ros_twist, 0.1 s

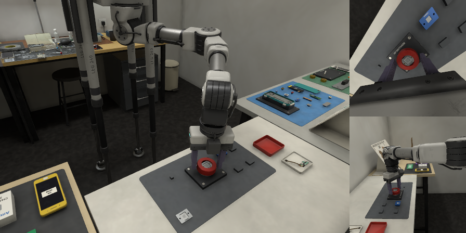R 848 -18 40, 0 1 -100, 47 88 1, 63. Camera 1180 -348 487, -71 46 -54, 52 85 4

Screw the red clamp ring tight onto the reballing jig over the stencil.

twist: {linear: {x: 0.000, y: -0.001, z: 0.000}, angular: {x: 0.00, y: 0.00, z: 1.90}}
gripper: {position: 0.063}
